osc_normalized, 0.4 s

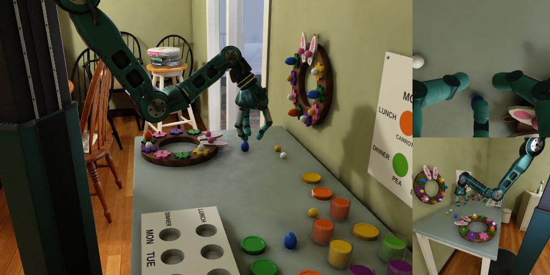R 431 295 91, 0 0 -100, -100 -4 0, 31, tips 0 -24 152, 20 12 152, -21 12 152. Base. Camera 713 -779 521, -35 86 -37, 93 36 -2

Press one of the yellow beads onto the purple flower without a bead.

[0.234, 0.461, -0.124, 0.003, -0.009, -0.038, 0.58, 0.000, -0.014, 0.006, 0.030, 0.015, 0.013, -0.024, 0.011, 0.012, 0.000, 0.000, 0.000]
